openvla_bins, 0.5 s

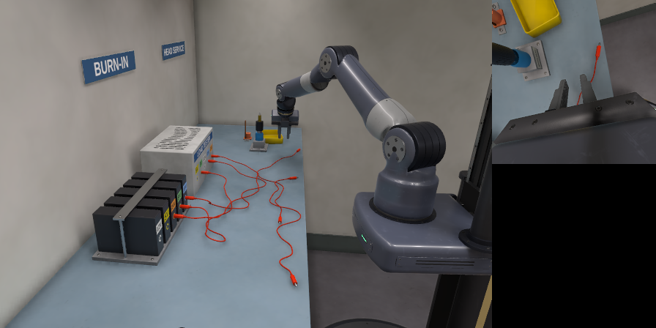R 164 -124 1583, 2 72 70, 100 4 -7, 25. Camera 557, 1 -93 -37

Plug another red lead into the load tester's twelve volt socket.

174 132 160 126 190 153 58
